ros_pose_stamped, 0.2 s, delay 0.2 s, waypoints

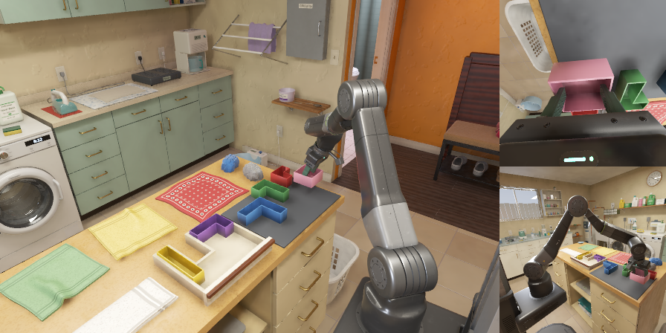R 520 -457 93, 38 -4 -92, 10 99 0, 61. Camera -8 695 807, 51 -72 -48, -82 -57 -3
pose: {position: {x: 0.5199, y: -0.4575, z: 0.0927}, orientation: {x: 0.050, y: 0.979, z: -0.009, w: 0.196}}
gripper: {position: 0.0612}

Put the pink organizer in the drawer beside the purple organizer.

pose: {position: {x: 0.5410, y: -0.3603, z: 0.1401}, orientation: {x: 0.050, y: 0.979, z: -0.012, w: 0.196}}
gripper: {position: 0.0649}
